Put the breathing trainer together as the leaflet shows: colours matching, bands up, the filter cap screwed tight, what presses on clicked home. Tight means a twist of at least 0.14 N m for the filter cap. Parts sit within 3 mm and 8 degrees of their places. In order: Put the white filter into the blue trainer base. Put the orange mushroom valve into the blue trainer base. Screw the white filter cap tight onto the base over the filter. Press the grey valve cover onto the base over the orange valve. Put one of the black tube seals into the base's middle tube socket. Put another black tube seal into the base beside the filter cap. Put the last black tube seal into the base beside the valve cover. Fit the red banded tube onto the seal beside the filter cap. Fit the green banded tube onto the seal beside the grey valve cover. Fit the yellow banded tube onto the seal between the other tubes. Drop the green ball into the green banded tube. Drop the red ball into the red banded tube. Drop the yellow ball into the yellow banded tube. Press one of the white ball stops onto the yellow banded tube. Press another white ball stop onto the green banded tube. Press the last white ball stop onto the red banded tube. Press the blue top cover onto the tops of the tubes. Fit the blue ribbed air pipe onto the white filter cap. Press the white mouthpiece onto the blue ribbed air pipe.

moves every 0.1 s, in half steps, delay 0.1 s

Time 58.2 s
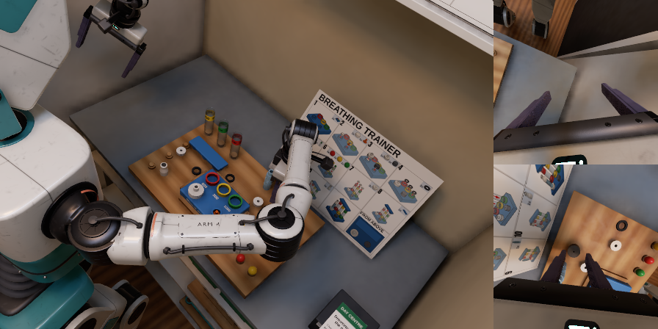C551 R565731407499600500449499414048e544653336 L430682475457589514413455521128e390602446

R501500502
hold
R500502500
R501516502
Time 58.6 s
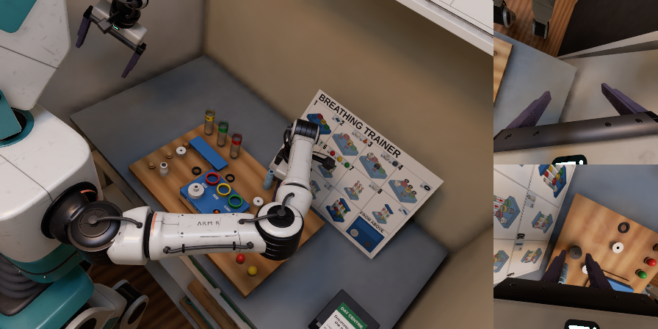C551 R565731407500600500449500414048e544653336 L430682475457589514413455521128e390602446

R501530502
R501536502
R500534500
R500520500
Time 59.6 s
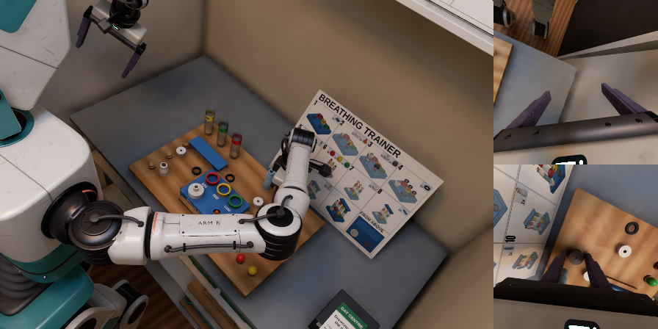C551 R565739408500600500449500414043e544656337 L430682475457589514413455521128e390602446

hold
hold
R500498500
R500484500
R497468499
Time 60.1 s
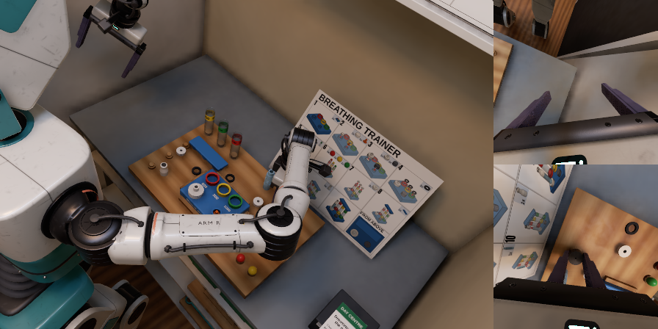C551 R565736408500600500449500414034e544656337 L430682475457589514413455521128e390602446

R486444492500498500500
R468430487500494500500
R442442475500490500500
R419468466498488501500
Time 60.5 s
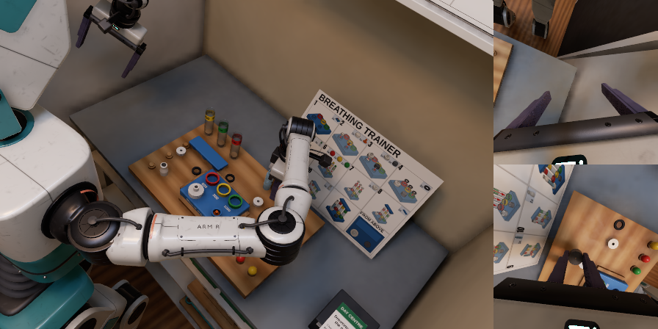C551 R558725405501600501453501412034e544652330 L430682475457589514413455521128e390602446

R409486461498486501500
R406494460499486503500e496492457
R404498461499486503500e496496464
R403500460499486503500e496502472
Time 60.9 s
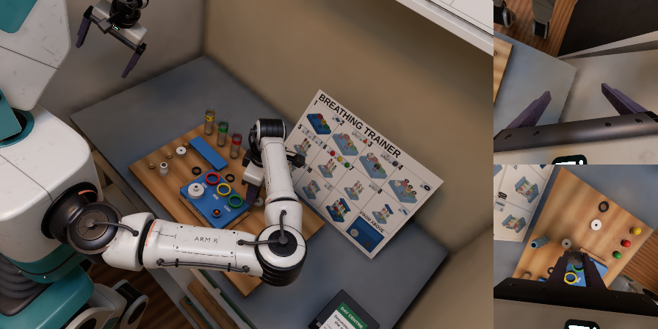C551 R538723396501600501463501407034e544651321 L430682475457589514413455521128e390602446

R406504460498486501500
R415508464498486501500
R442516475498488504500
R469522489498492504500
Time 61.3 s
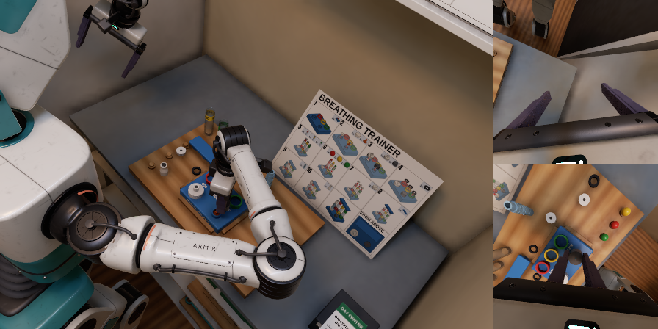C551 R520725389501600500473500404034e543652317 L430682475457589514413455521128e390602446

R488516496
hold
hold
R502510499
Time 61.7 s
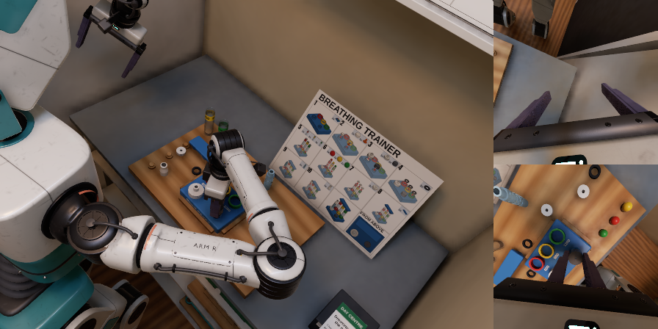C551 R519726389500600500474500404034e543652318 L430682475457589514413455521128e390602446

R503520501
R503522501
R500520500
R500522500502500499500
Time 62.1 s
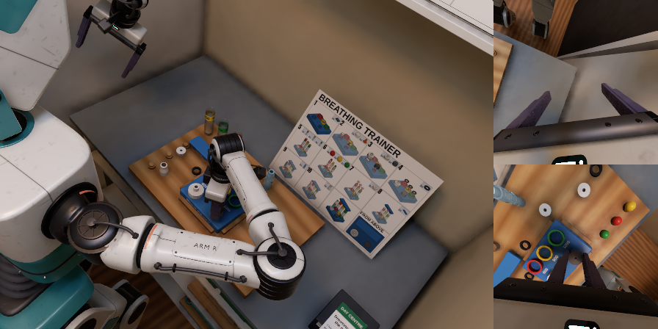C551 R520730389500600500473500404034e543654318 L430682475457589514413455521128e390602446

R500522500
R500522500
R500528500
R500528500
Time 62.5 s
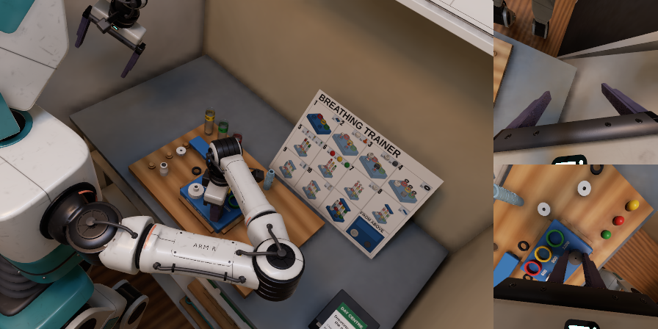C551 R520732389501600501474501404035e544654318 L430682475457589514413455521128e390602446

hold
hold
hold
R500512500
R500504500498500501510
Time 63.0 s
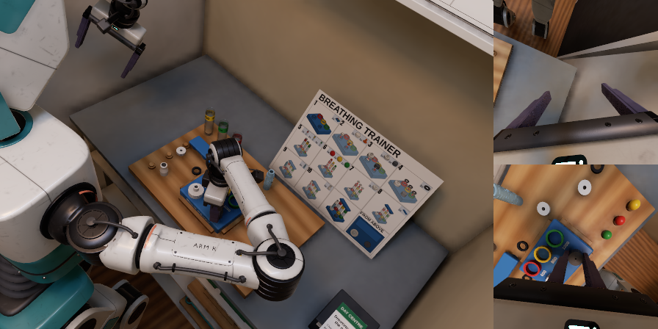C551 R520733389501600500474500404034e544655318 L430682475457589514413455521128e390602446

R500502500
hold
hold
hold
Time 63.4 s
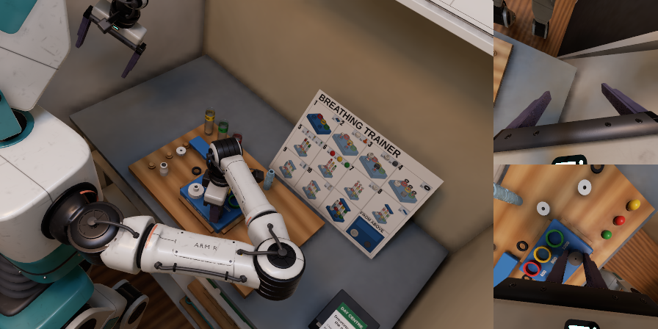C551 R520733389500600500474500404044e544655318 L430682475457589514413455521128e389602446

hold
R500496500
R500484500
R500468500
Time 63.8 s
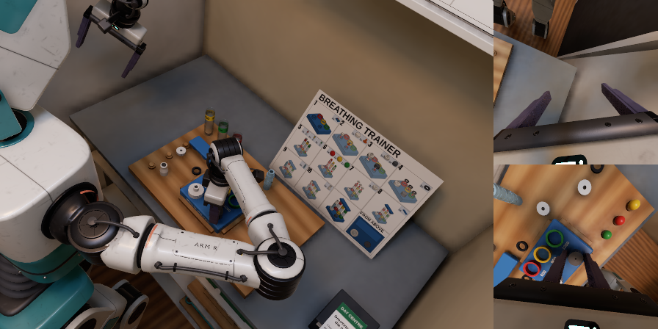C551 R520731389500600500474500404044e544654318 L430682475457589514413455521128e389602446

R500442500500494500500
R503426508500482500500e499472498
R510446539500462500500
R517478575500446500500
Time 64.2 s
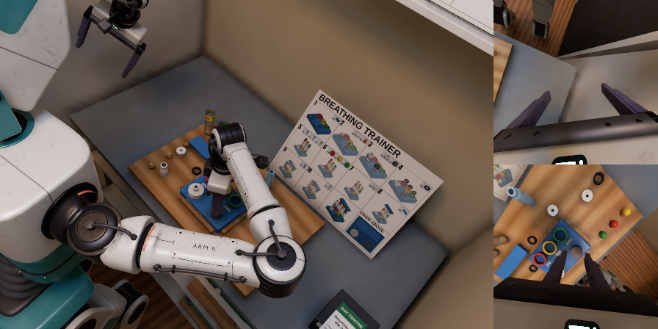C551 R521719392500600501488501401044e543650320 L430682475457589514413455521128e389603446

R521502593498442501500
R523514599500444500500
R522522598502444499500
R522530590502442499500
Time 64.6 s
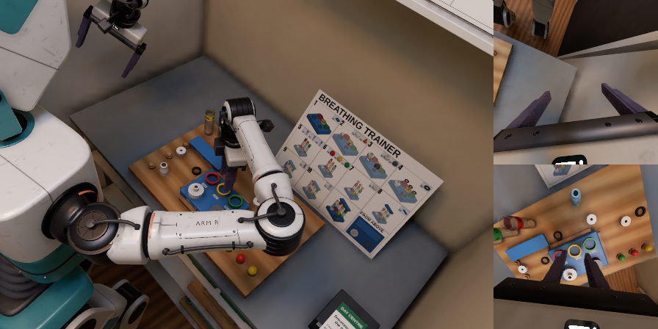C551 R525721413500600499531500405044e543649340 L430682475457589514413455521128e389602445

R519548575502440499500
R514564555502442499500e490524551
R508558531503456498500e494516528
R504542510503474498500
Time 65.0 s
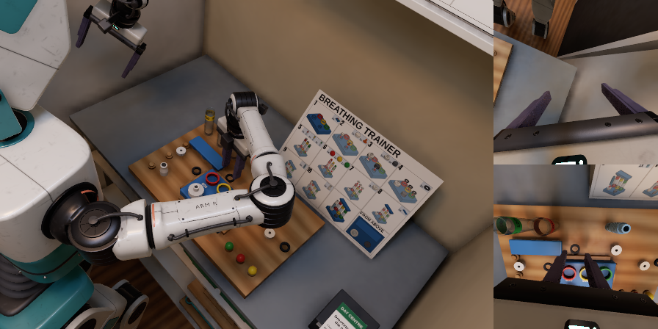C551 R528732425500600499566500425044e541653352 L430682475457589514413455521128e389602445

R501522502502488499500
R500508500
hold
hold
R500512500
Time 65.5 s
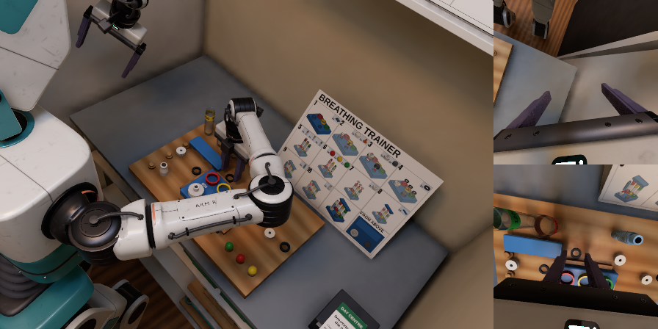C551 R528735425500600500570500429044e541654352 L430682475457589514413455521128e389602446

R501522502
R501526502
R500524500
R500516500
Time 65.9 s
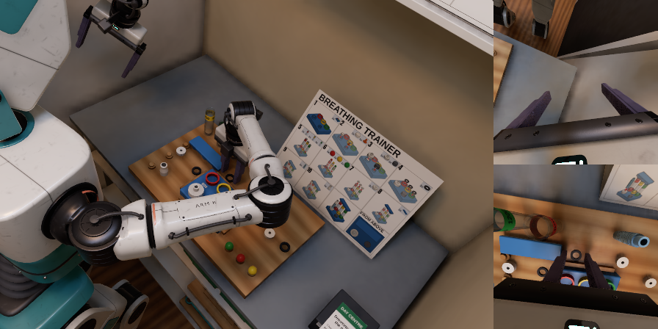C551 R529740425500600500570500429044e541656353 L430682475457589514413455521128e389602446

hold
hold
R499500498501500502481
hold
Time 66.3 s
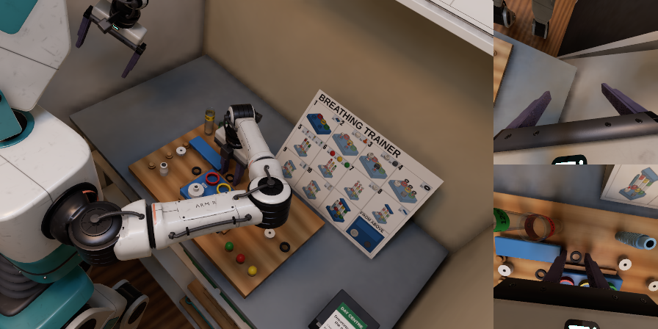C551 R529740425500600500570500429044e541657353 L430682475457589514413455521128e389602446

R500500500500500500500
hold
hold
hold
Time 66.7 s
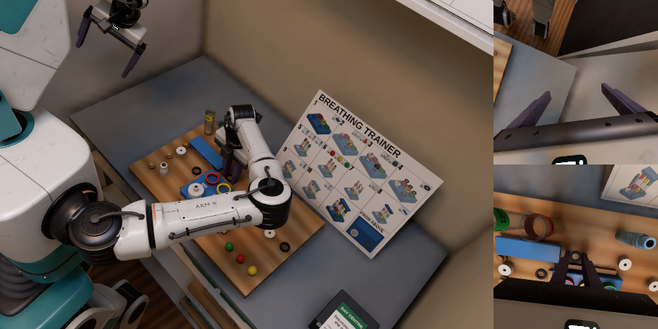C551 R529740425500600500570500429025e541657353 L430682475457589514413455521128e389602446

R500498500
R500488500
R500472500
R501448497
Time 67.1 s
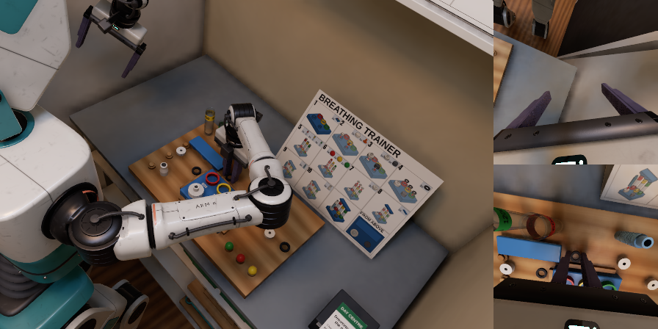C551 R529737425500600500570500429025e541656352 L430682475457589514413455521128e389602446

R498432489
R491434468
R485448446
R480478432
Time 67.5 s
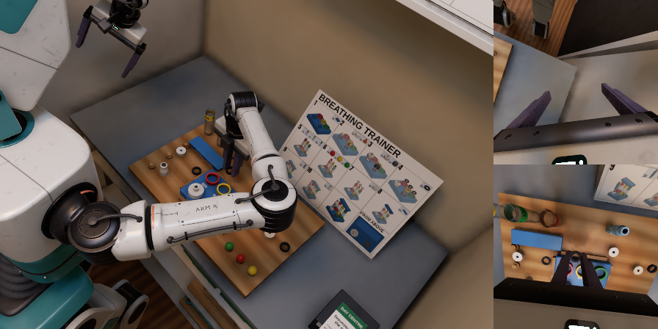C551 R526723417500600501570501429025e543650345 L430682475457589514413455521128e389603446

R479508430
R486522452
R493524478
R497516492
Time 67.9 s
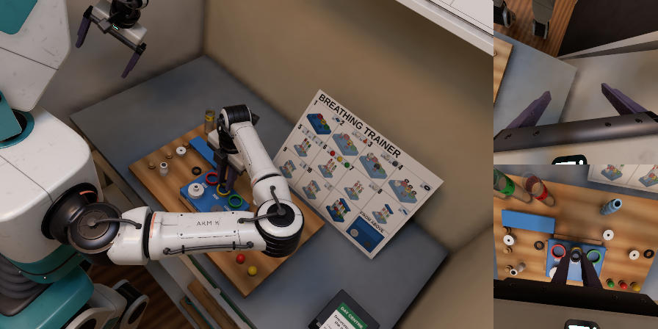C551 R524727408500600501570500429025e544652336 L430682475457589514413455521128e389602446

hold
hold
R501506502
R502512503
R501514502
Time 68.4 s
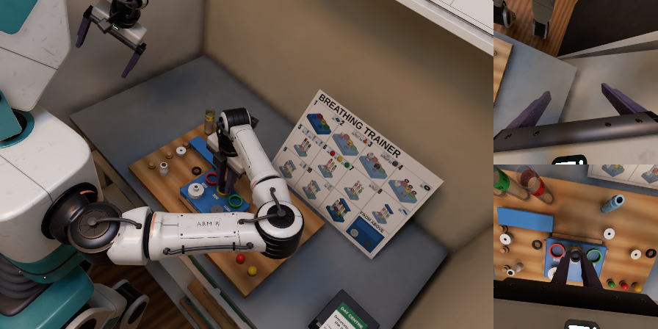C551 R524728408500600500570500429025e544653336 L430682475457589514413455521128e389602446

R500512500
hold
R500502500
hold
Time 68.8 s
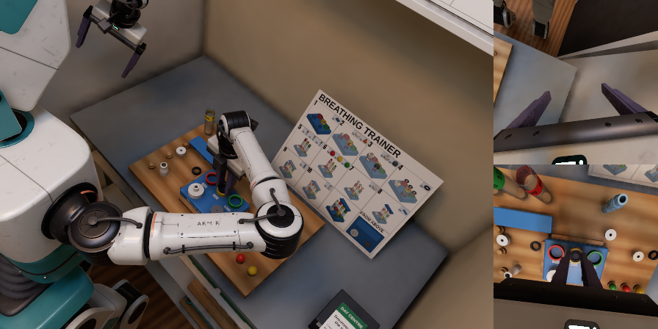C551 R524730408500600500570500429025e544653336 L430682475457589514413455521128e389602446

hold
R500502500500500500514
hold
hold
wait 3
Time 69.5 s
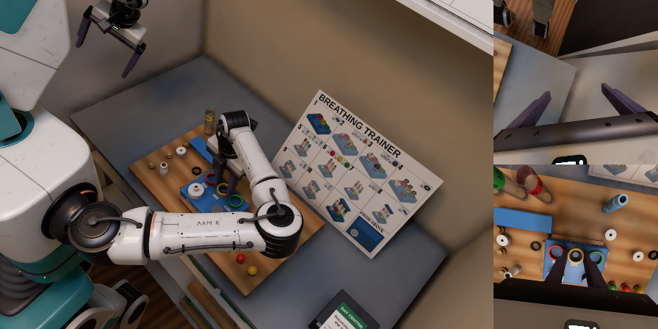C551 R524730408500600500570500429039e544653337 L430682475457589514413455521128e389602446

R498494504500496500500
R491482508500488500500e498484508
R479472523500468500505
R459474540500440500500
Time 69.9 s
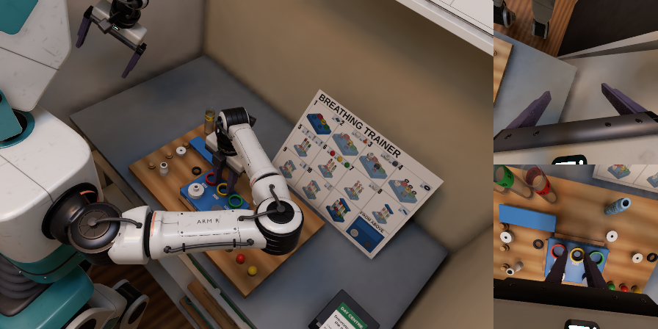C551 R520726412500600500582500443039e544651339 L430682475457589514413455521128e389603445

R444482554500422500500
R442490558500416500500
R444498554500414500500
R450508548500414500500
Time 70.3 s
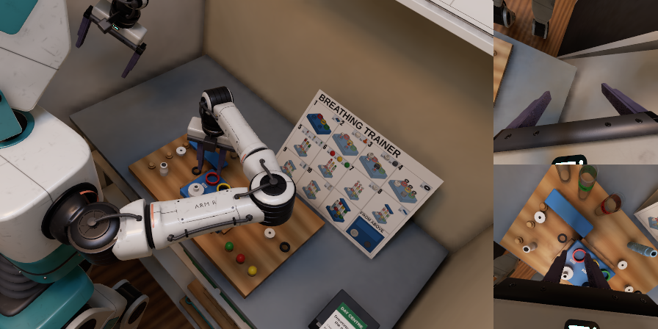C551 R508725424500600499600500504044e540650355 L430682475457589514413455521128e389603445

R461522539501414502500e484510546
R474540526501416502500e489516531
R485544514503430501500e493518519
R492538505502450499500
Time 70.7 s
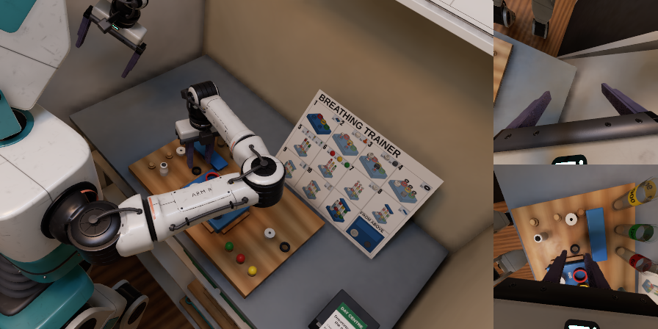C551 R503732429500600500585500553044e537653363 L430682475457589514413455521128e390602446

R499524503502470499500
hold
R502502499
hold
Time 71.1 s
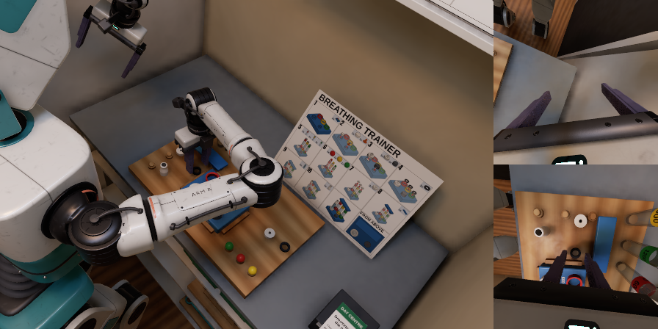C551 R503735429500600500577500564044e537655363 L430682475457589514413455521128e390602446

hold
R500510500
R498522501
R498526501
R500524500
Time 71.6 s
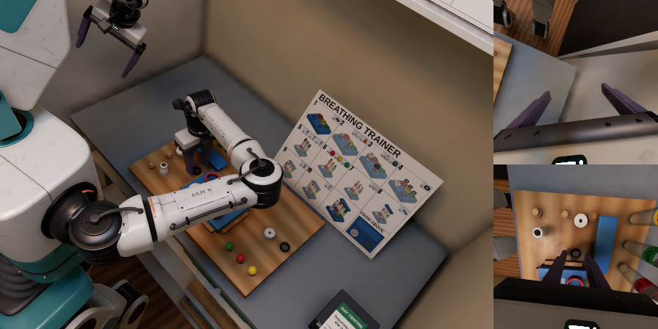C551 R503738429500600500577500564044e537657364 L430682475457589514413455521128e390602446

R500514500
hold
hold
R499500498500500500481
hold
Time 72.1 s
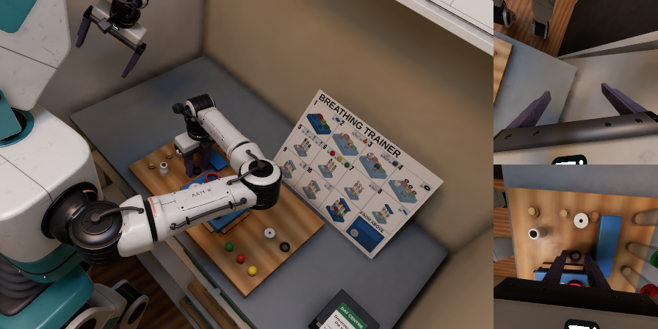C551 R503740429500600500577500564044e537657364 L430682475457589514413455521128e390602446

R500500500
hold
hold
R500500500500500500497
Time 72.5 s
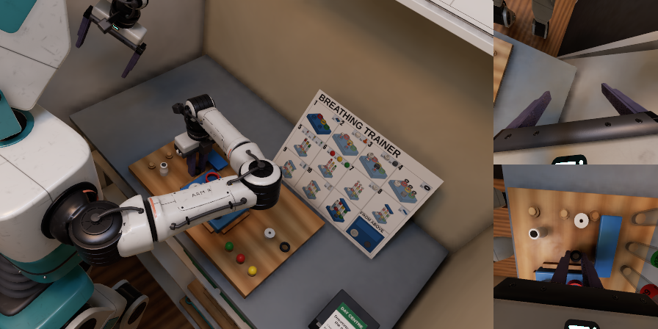C551 R503740429500600500577500564025e537657364 L430682475457589514413455521128e390602446

hold
hold
R500494500
R500482500
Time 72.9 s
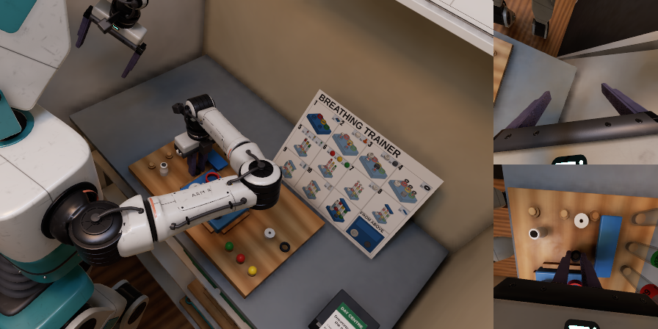C551 R503740429500600500577500564023e537657364 L430682475457589514413455521128e390602446

R502462499
R503440498
R513432487
R531436471
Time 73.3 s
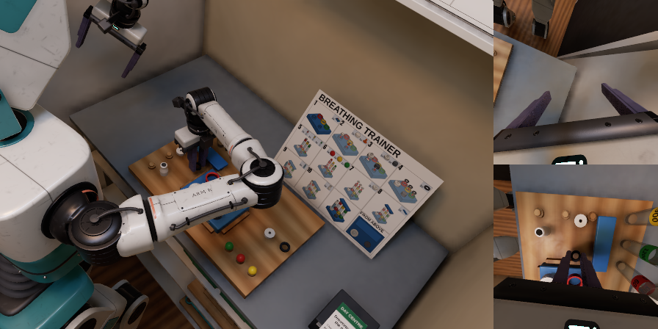C551 R503730429500600501577499564023e538652361 L430682475457589514413455521128e390602446

R546462457
R553494450
R542516459
R523524476
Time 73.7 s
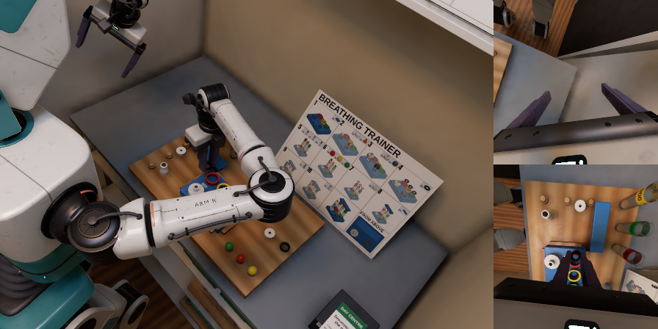C551 R514725418500600501577499564023e542652349 L430682475457589514413455521128e390602446

R509520492
R503510498
hold
hold
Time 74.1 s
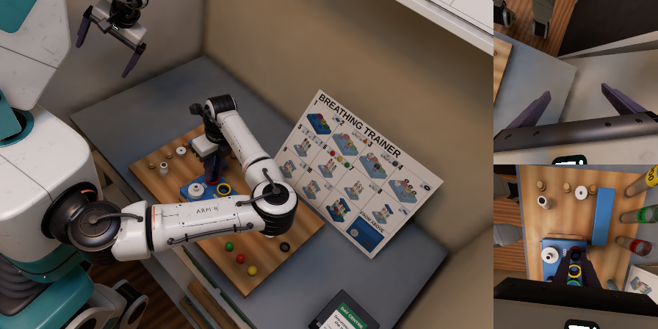C551 R515728417500600500577500564023e542653347 L430682475457589514413455521128e390602446

hold
R500506500
R500512500
R499514498
R498510501
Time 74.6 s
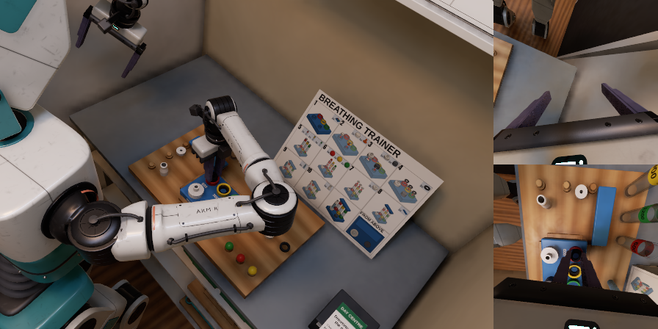C551 R515730417500600500577500564023e542654348 L430682475457589514413455521128e390602446

R498506501
R500502500
Re501494497
hold
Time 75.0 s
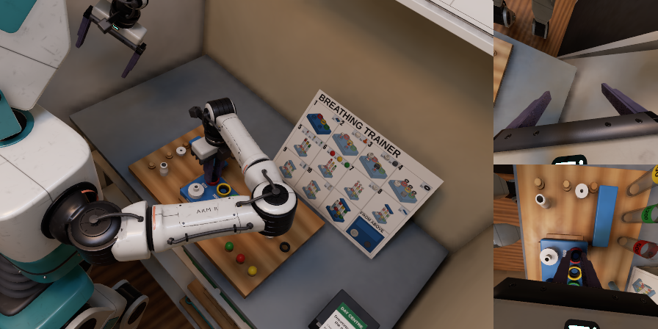C551 R515730417500600500577500564023e542653348 L430682475457589514413455521128e390602446

hold
R500502500498500501516
hold
R500500500
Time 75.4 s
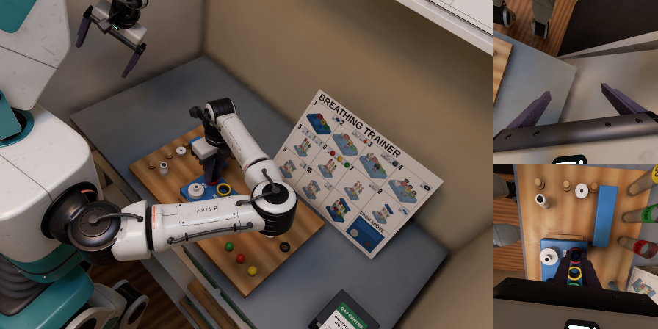C551 R515730417500600500577500564023e542653348 L430682475457589514413455521128e390602446

hold
R502498499
R507488496
R516478488
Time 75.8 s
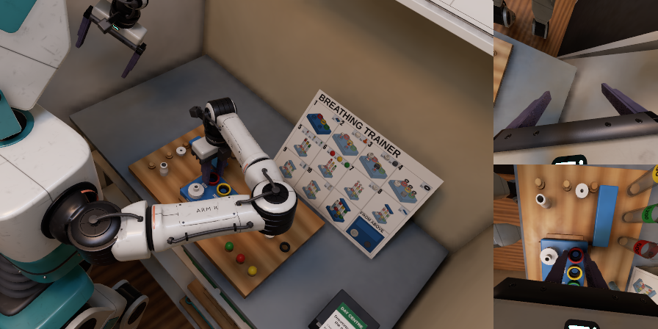C551 R516729417500600500577500564039e542653347 L430682475457589514413455521128e390602446

R540480465
R566486444502500499505
R579494433
R582500431
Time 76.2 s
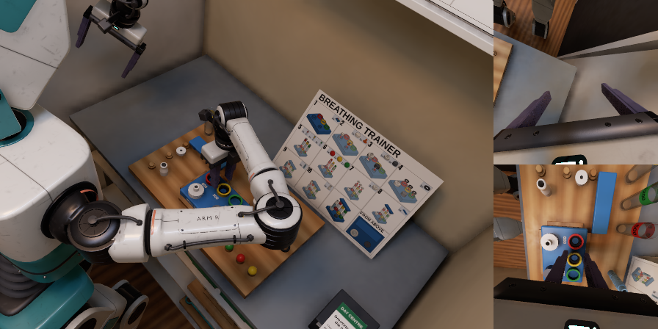C551 R528726406500600501577499564044e544653332 L430682475457589514413455521128e390602446

R581502430498500501500
R581502430
R581502430
R582502431
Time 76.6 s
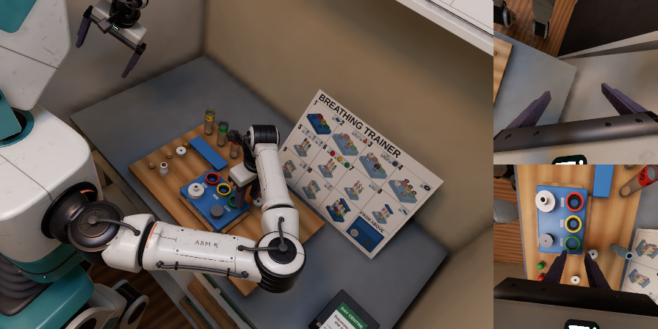C551 R543726392499600500577500564044e543655315 L430682475457589514413455521128e390602446

R582502431
R582504431
R577518435
R566530444
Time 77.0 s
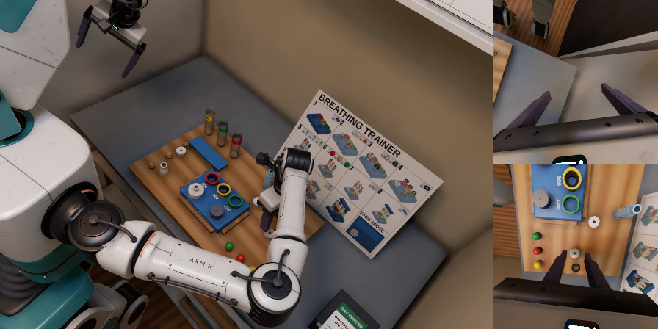C551 R563728375499600500577500564044e540657304 L430682475457589514413455521128e389602446

R541536464
R516534485
R503522498
hold
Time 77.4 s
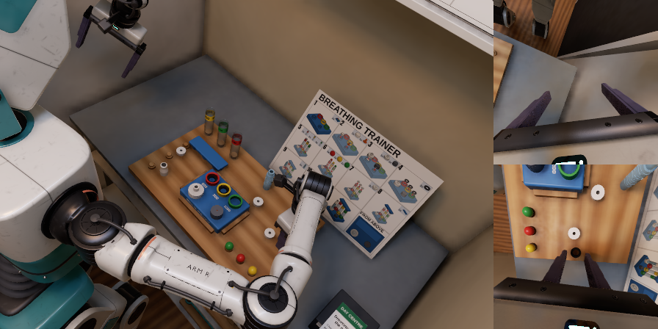C551 R569735370499600500577501564044e539658302 L430682475457589514413455521128e389602446

hold
hold
hold
R498510501
R498520501
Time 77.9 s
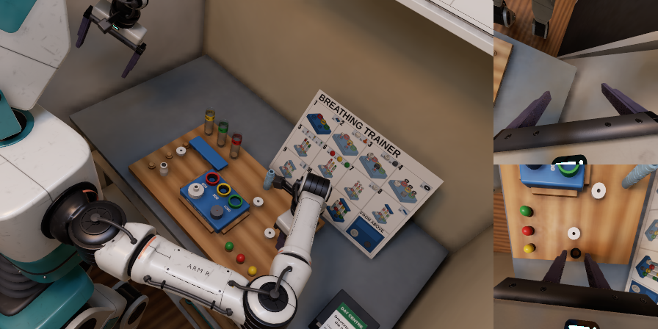C551 R569736371500600500577500564044e539658302 L430682475457589514413455521128e390602446

R500526500
R500524500
R499514498
R500504500
